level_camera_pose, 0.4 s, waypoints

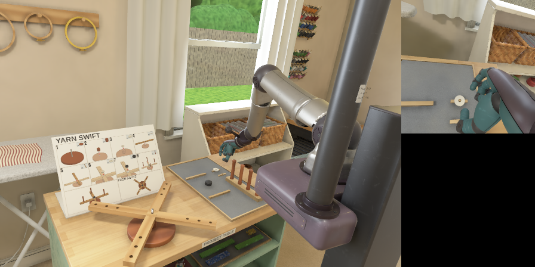R 161 610 1306, -37 93 -9, -23 0 97, 25, tips 17 19 107, 16 75 108, 6 44 75, -10 40 66, -22 39 60. Camera 1479, 3 35 94, 100 -9 0
R540652577463593491477500597025t500500500i500500500m500500500r500500500l500500500

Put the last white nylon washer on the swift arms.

R541658578463593492477500597025l501500500
